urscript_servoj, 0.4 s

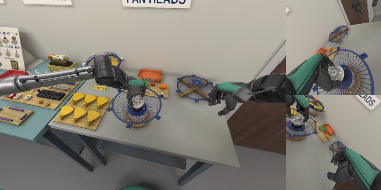R joints 68 72 -65 131 64 -65 36, 427 -174 172, 0 0 -100, 90 43 0, 30, tips 15 24 125, 21 69 126, 4 70 126, -12 70 122, -27 72 109. L joints 74 63 -78 127 56 -61 40, 438 125 132, 0 1 -100, -87 49 1, 29, tips 15 -15 125, 16 -75 125, 6 -45 63, -10 -42 56, -22 -42 51. Torso joints 306. Base. Head 13 42. Camera 109 19 513, 68 17 -72, 22 -97 -1
servoj([1.1838, 1.2589, -1.1259, 2.2933, 1.1178, -1.1292, 0.6240]) # right
rq_move(175) # right
set_thumb([0.015, 0.024, 0.125]) # right
set_index([0.021, 0.069, 0.126]) # right
set_middle([0.004, 0.070, 0.126]) # right
set_ring([-0.012, 0.070, 0.122]) # right
set_little([-0.027, 0.072, 0.109]) # right
servoj([1.2832, 1.0953, -1.3559, 2.2186, 0.9849, -1.0715, 0.6909]) # left
rq_move(177) # left
set_thumb([0.015, -0.015, 0.125]) # left
set_index([0.016, -0.075, 0.125]) # left
set_middle([0.006, -0.045, 0.063]) # left
set_ring([-0.010, -0.042, 0.056]) # left
set_little([-0.022, -0.042, 0.051]) # left
set_torso([0.306])
set_base([0.000, 0.000, 0.0000])
set_head([0.2264, 0.7343])

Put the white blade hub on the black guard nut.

set_middle([0.004, 0.070, 0.125]) # right
set_ring([-0.012, 0.070, 0.121]) # right
servoj([1.2635, 1.0929, -1.3667, 2.2121, 0.9575, -1.0535, 0.6959]) # left
rq_move(217) # left
set_thumb([0.016, -0.034, 0.121]) # left
set_index([0.017, -0.057, 0.122]) # left
set_ring([-0.010, -0.042, 0.057]) # left
set_base([0.000, 0.000, 0.0001])
